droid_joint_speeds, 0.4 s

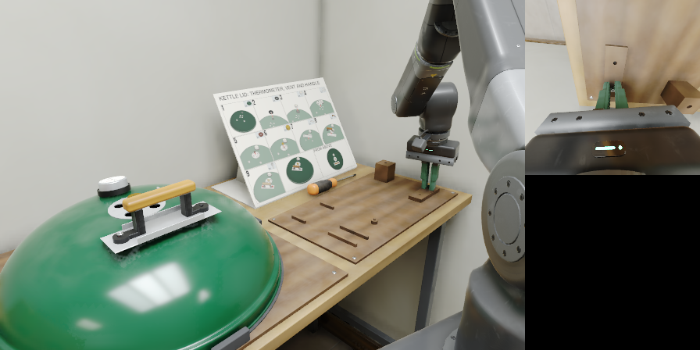R joints 33 61 68 -6 44 36, 552 -411 26, 6 -13 -99, 90 44 0, 8. Torso joints 439. Camera -78 359 410, 84 -40 -36, -44 -90 -2

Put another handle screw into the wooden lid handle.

[-0.01, -0.08, 0.01, 0.01, 0.07, -0.02, 1.00, 0.000]
